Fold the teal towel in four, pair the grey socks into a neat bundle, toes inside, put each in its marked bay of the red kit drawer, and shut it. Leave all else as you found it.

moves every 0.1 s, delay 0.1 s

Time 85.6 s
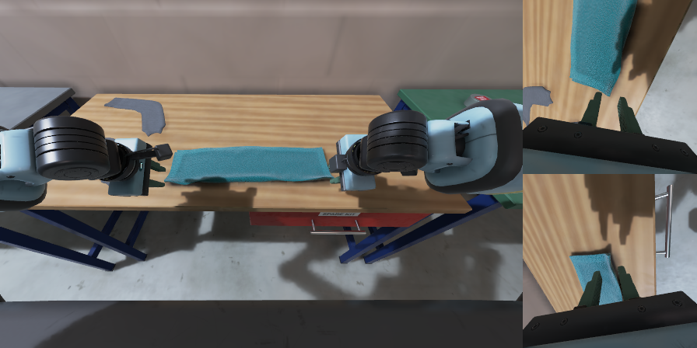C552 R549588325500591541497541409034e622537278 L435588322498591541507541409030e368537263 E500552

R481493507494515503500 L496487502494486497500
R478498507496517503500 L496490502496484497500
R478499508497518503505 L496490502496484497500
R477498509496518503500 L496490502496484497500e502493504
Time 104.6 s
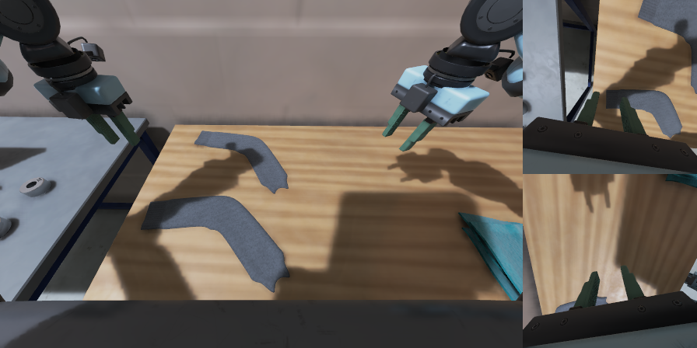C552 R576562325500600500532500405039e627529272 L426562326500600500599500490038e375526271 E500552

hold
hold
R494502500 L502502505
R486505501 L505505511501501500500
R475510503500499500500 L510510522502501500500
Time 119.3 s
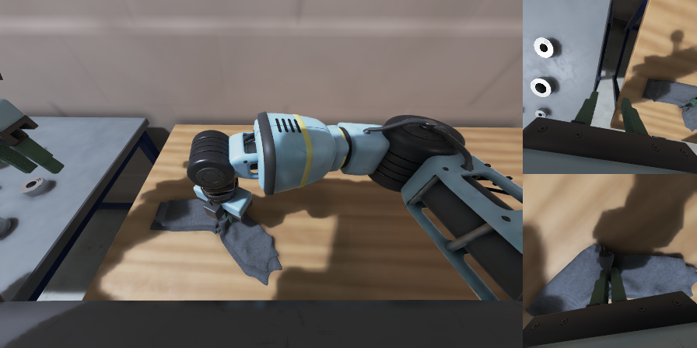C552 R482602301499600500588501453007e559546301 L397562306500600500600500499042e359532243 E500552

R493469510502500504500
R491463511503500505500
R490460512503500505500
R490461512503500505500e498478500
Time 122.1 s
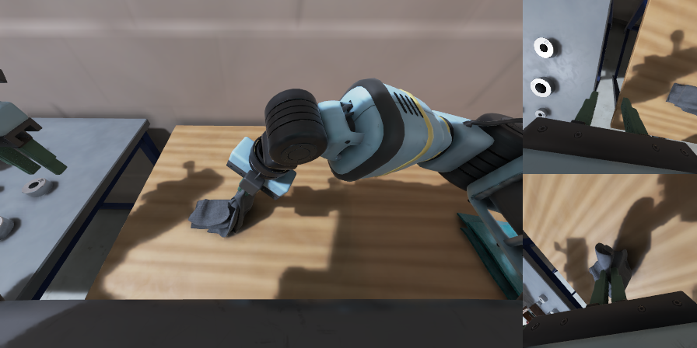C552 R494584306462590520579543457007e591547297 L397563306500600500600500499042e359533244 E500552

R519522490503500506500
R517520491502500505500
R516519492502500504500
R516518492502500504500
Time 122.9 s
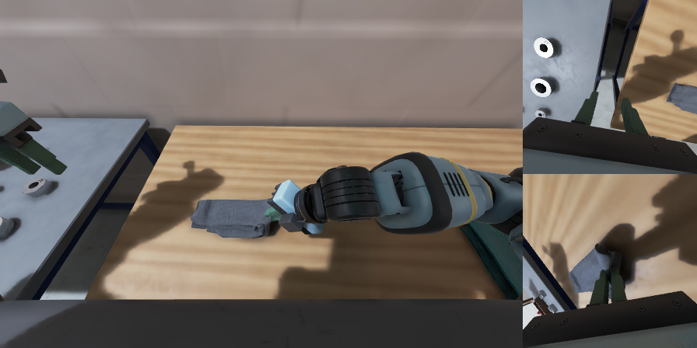C552 R508600299451583526573556461007e612560283 L397563306500600500600500499042e359533244 E500552

R502504499 L500500500
hold
hold
hold
R497496502
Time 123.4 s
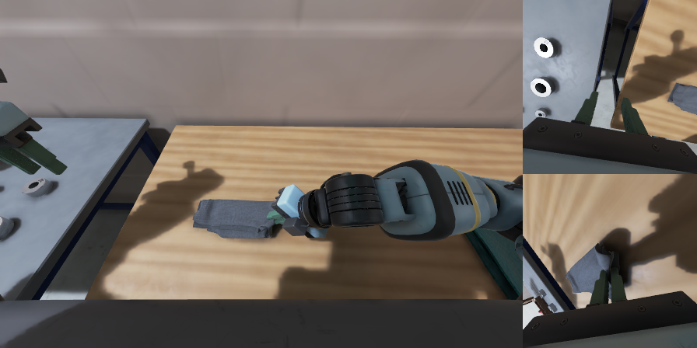C552 R509601299450583526573556461007e613561283 L397563306500600500600500499042e359532244 E500552

R494492503499500499500
R489486506498500497500
R483481508498500495500
R480477509498500495500
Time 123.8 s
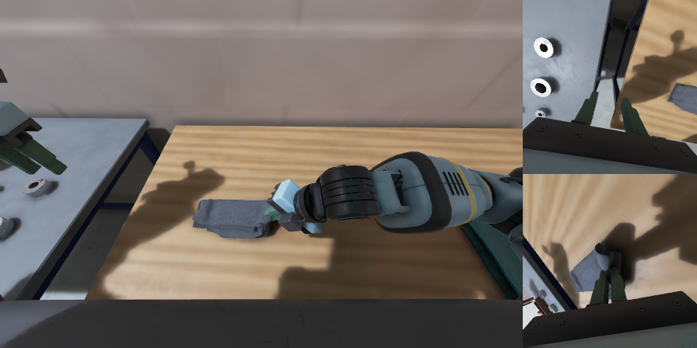C552 R504595302454585524575552460007e606557288 L397563306500600500600500499042e359533244 E500552

R479476510497500495500
R478474511497500494500
R478474512497500493500
R477474513497500493500
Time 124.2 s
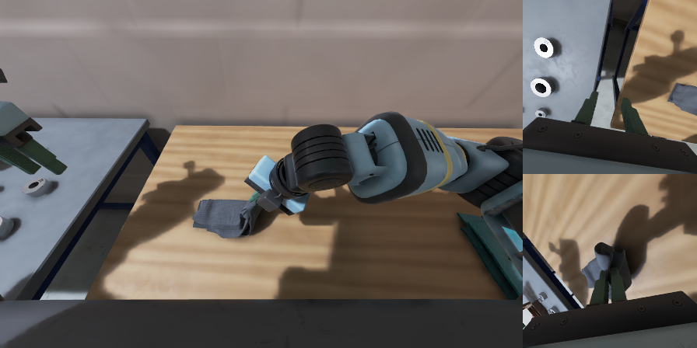C552 R496586305460589521579545458007e591548297 L397563306500600500600500499042e359532244 E500552

R476474513496500493500
R475473513497500494500
R475474514498500494500
R475474515498500495500
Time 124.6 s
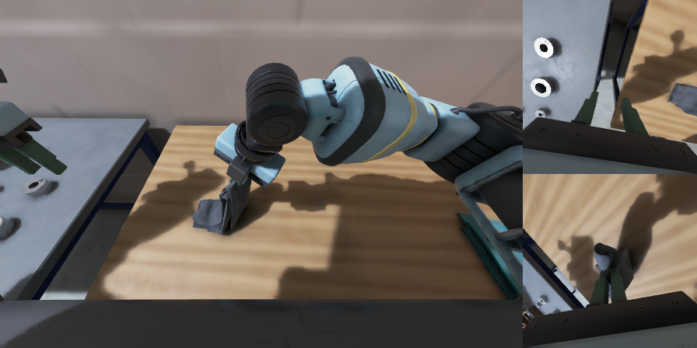C552 R484573312471594516583533456007e575538301 L397563306500600500600500499042e359532244 E500552

R475473516498500496500
R475475516498500496500
R477478515498500497500
R483483511499500498500
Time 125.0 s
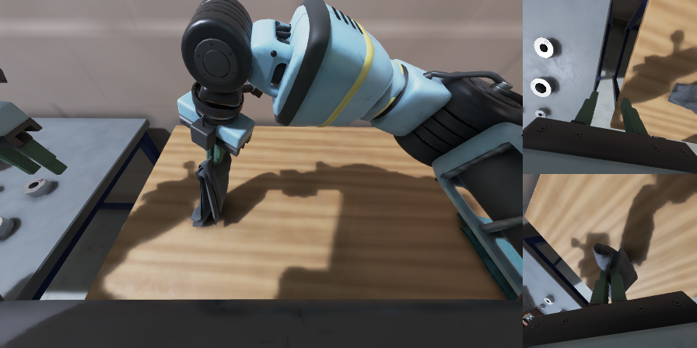C552 R474563318476596512585527455007e560530301 L397563306500600500600500499042e359532244 E500552

R490489507500501498500
R496495503
R499498501500500500500
R500500500
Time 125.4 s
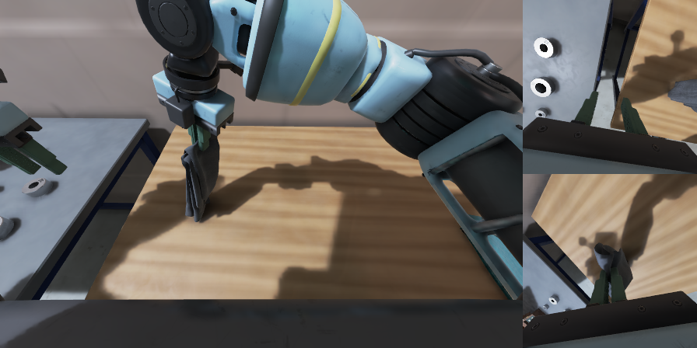C552 R471559321478597512585525454007e555528301 L398563306500600500600500499042e359533244 E500552

hold
hold
R504504498e506498500
R509508497500500501500e513503502 Le499500500
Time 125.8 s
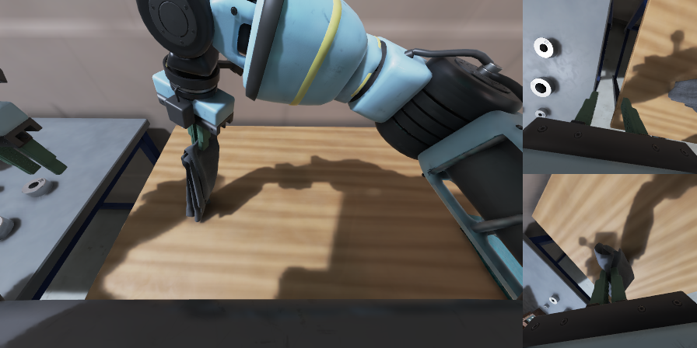C552 R471561320478597512586525455007e556528301 L397564306500600500600500499042e359533244 E500552

R515515495501500503500
R521523491502500503500
R525523490502500504500
R527527489502500504500
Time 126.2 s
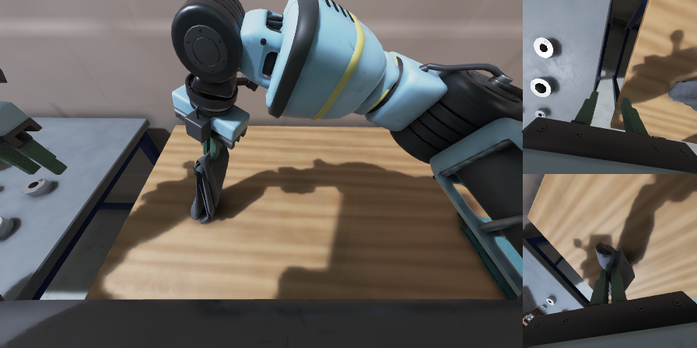C552 R478567317474596514584530455007e569534302 L398563306500600500600500499042e359532243 E500552

R526526488502500504500
R524525487502500505500
R522524487502500506500
R521524486503500506500
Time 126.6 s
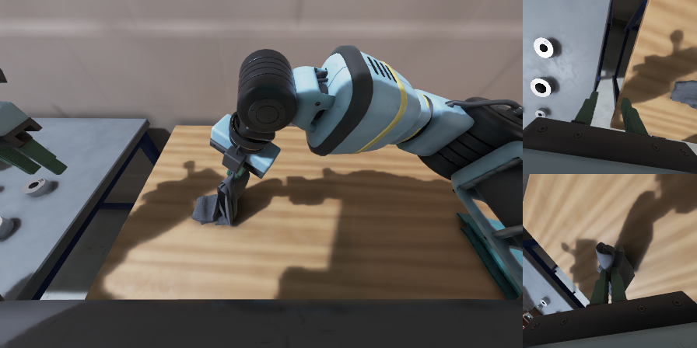C552 R490579311466592518581539457007e584544299 L397563306500600500600500499042e359533244 E500552

R520523486503500506500e532516489
R520522486503500506500e532516487
R519521488502500505500
R518521488502500505500
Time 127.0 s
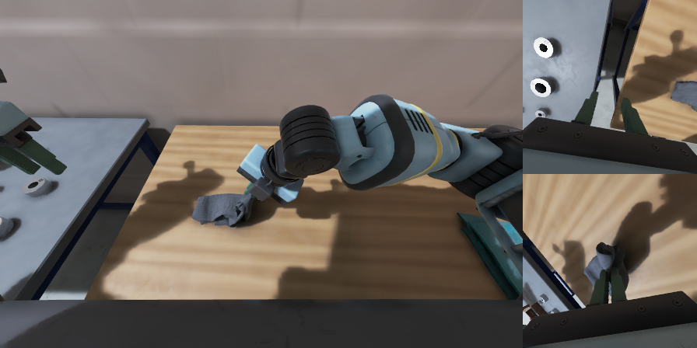C552 R498588306459589522578547458007e598551294 L397563306500600500600500499042e359532244 E500552

R516519490502500505500
R515518490502500504500
R515517490502500504500
R513516491502500504500
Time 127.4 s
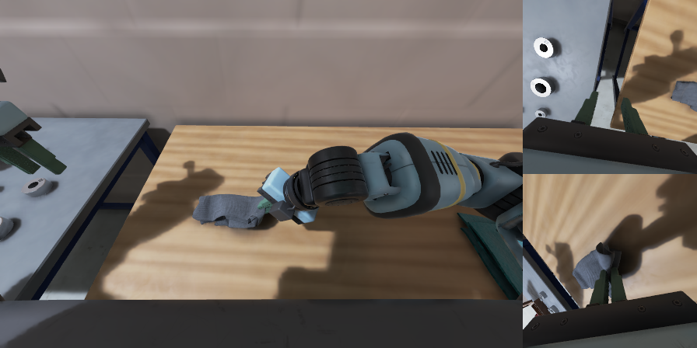C552 R505596302453585525575553460007e608558287 L397563306500600500600500499042e359532244 E500552

R510512494502500503500
R506507496
R503503498
hold
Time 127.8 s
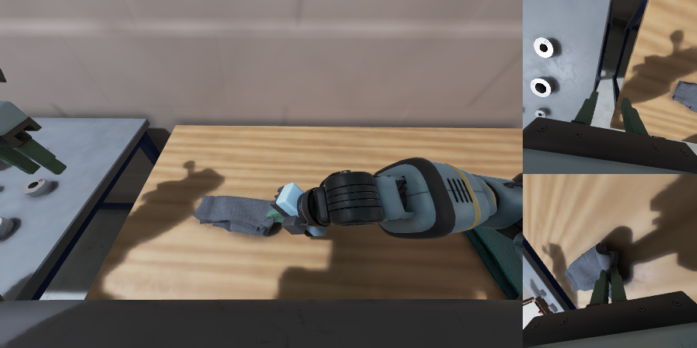C552 R508601299450583526573556461007e613561283 L397563306500600500600500499042e359532244 E500552

hold
R500500500500500501500
R500500500500500501524
hold
hold
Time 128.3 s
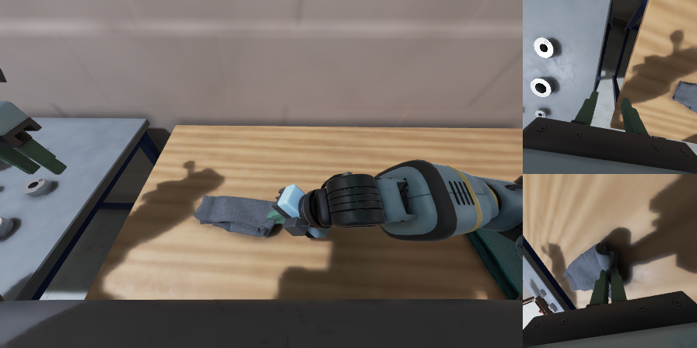C552 R509601299450582526573557461024e613561282 L397563306500600500600500499042e359532244 E500552

hold
hold
hold
R501497500500500499500
R503492500499500497500
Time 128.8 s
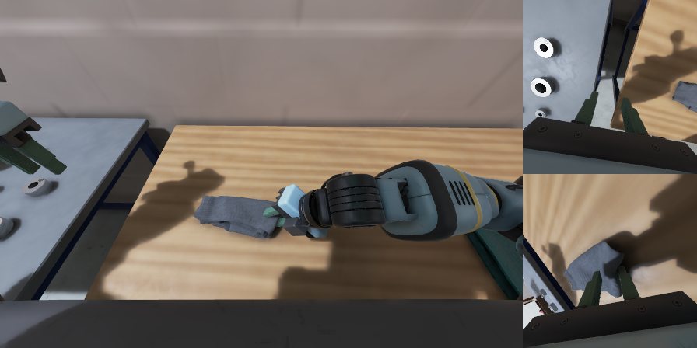C552 R509600299450583526573556461031e613561282 L397563306500600500600500499042e359532244 E500552

R504484500497499493500
R504476500495498489500
R498474501494496487509
R488480502495493486500
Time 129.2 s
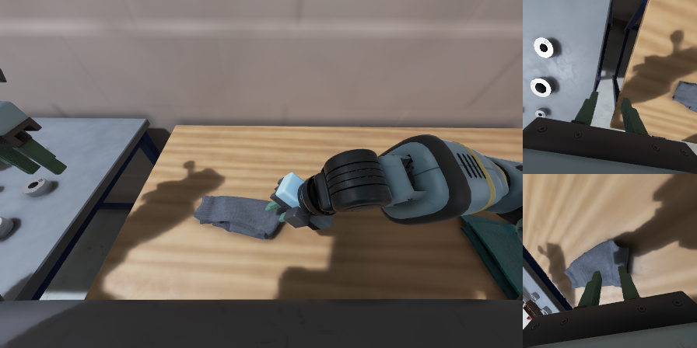C552 R510591299461590520581543460039e607551289 L397563306500600500600500499042e359532244 E500552

R479487503496490486511
R473491504496488486500
R471493505496488487509
R470493505496488487500
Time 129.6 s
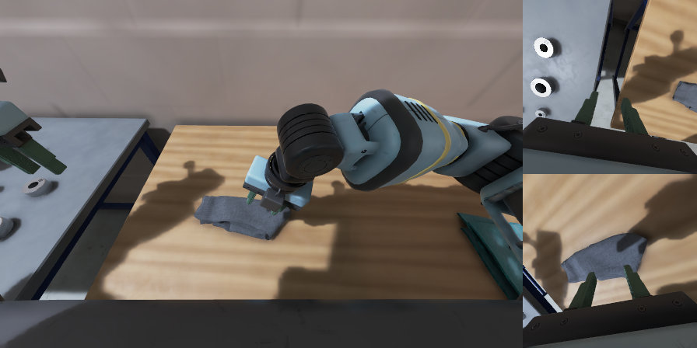C552 R497586301481598507595520475059e587543299 L397563306500600500600500499042e359532244 E500552

R471493505497487487508
R472492506497488487500e449481506
R477494505497491489500
R484496503498493493500
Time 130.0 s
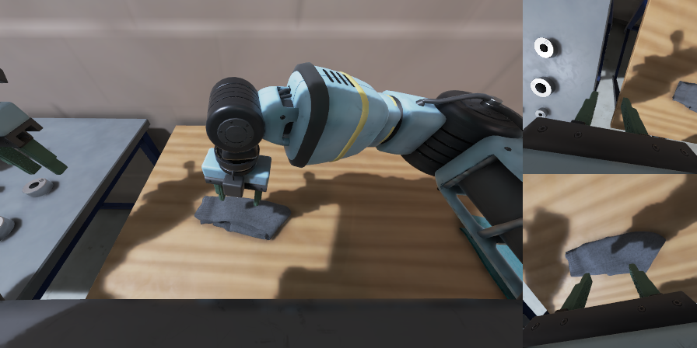C552 R487584303497600501599503489067e566537302 L397564306500600500600500499042e359533244 E500552

R492498501499496497500
R497499501500499499500
hold
R500500500
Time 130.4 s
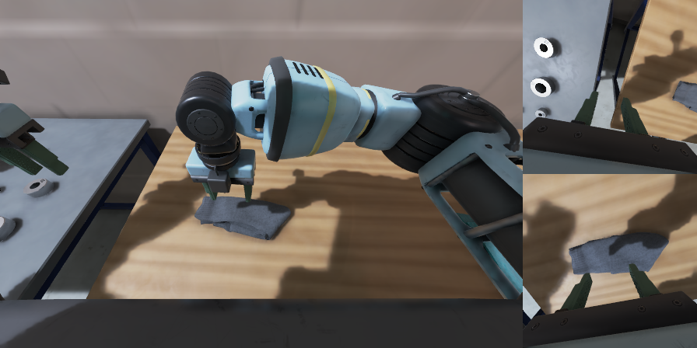C552 R485584304500600500600500492067e561536302 L397564306500600500600500499042e359533244 E500552

hold
R501502500
R501505501500501500500
R502512501500502500500
R504520501500503500500
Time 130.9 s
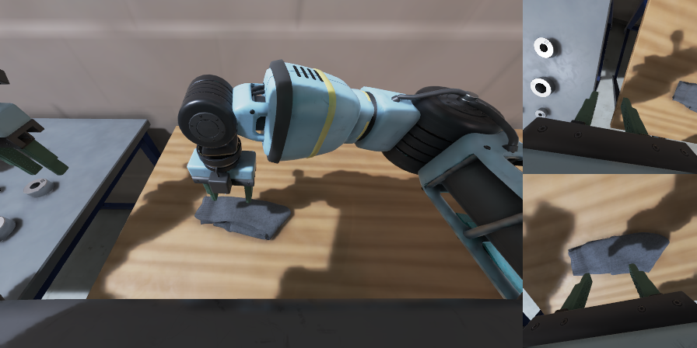C552 R485586304500600500600500491067e562538302 L397564306500600500600500499042e359533244 E500552

R505525501500504500500
R505526501500504500500
R504525500500503500500
R502523500500502500500
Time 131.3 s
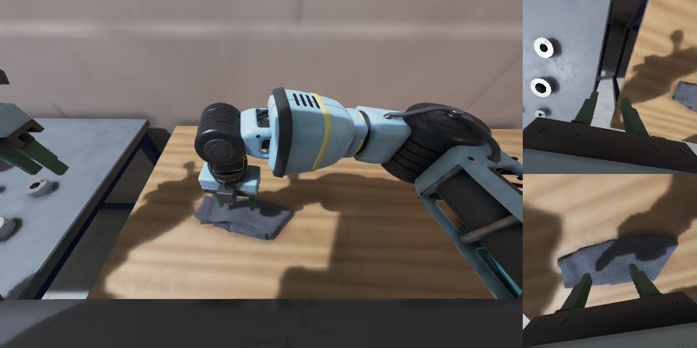C552 R487597304500600500599500485067e564544302 L397564306500600500600500499042e359533244 E500552

R501520500
R501517500
R500512500e501504500
R500508500e500500501
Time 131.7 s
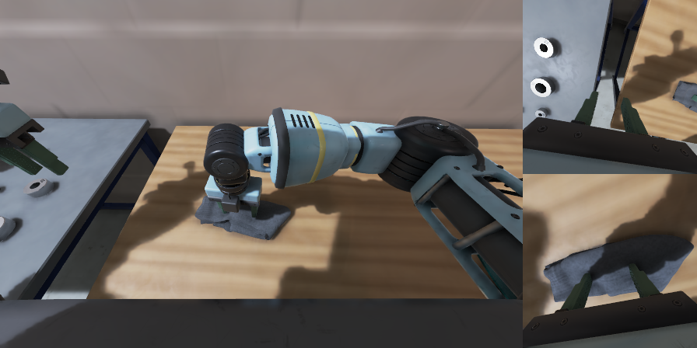C552 R488604304500600500599500485067e565548301 L397564306500600500600500499042e359533244 E500552

R500505500
hold
R500503500500500500490
R500503500500500500490
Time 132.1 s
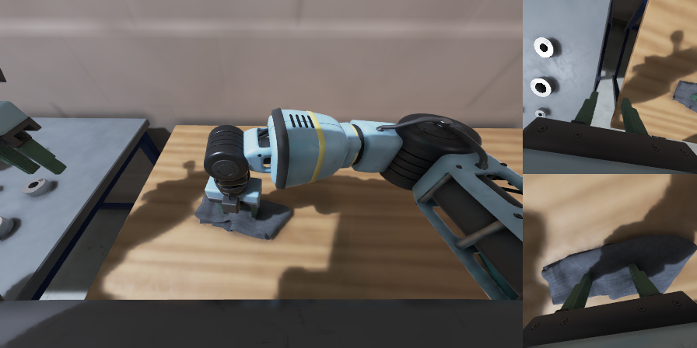C551 R488604304500600500599500484064e565547302 L397563306500600500600500499042e359532244 E500552

R500503500500500500490
R500503500500500500490
R500503500500500500490
R500503500500500500490
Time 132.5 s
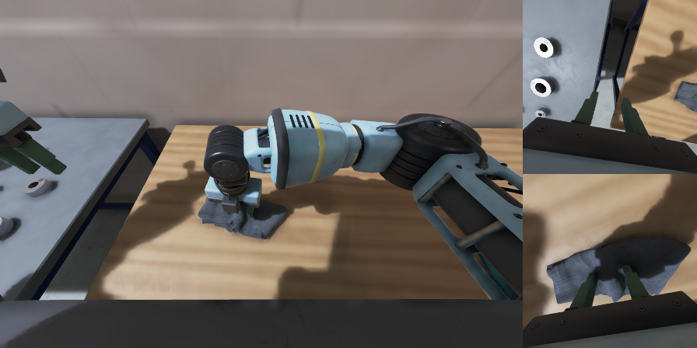C551 R488604304500600500599500484039e565546302 L397563306500600500600500499042e359532244 E500552

R500503500500500500490
R500503500500500500490
R500503500500500500490
R500504500500500500490
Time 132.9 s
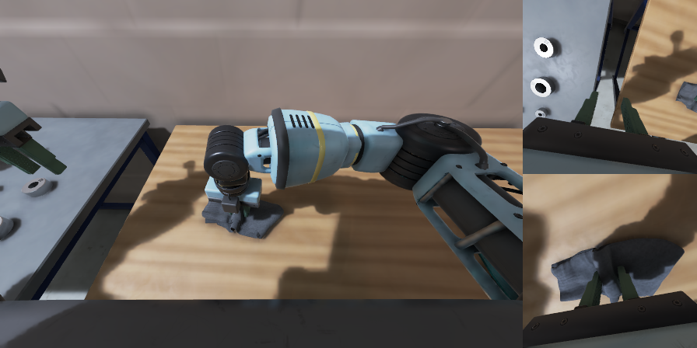C552 R488604304500600500599500484027e565546302 L397563306500600500600500499042e359532244 E500552

R500504500499500500490
R500503499499500500490
R500503499500500500491
R500504500500500500493
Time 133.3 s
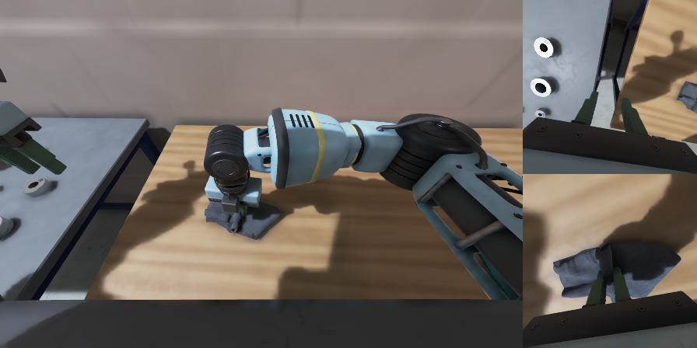C552 R488604304500600500599500484013e565546301 L397563306500600500600500499042e359532244 E500552

R500504500500500500493
R500504500500500500494
R500501500500500500494
R499495500500500501495
R497485500500500503500
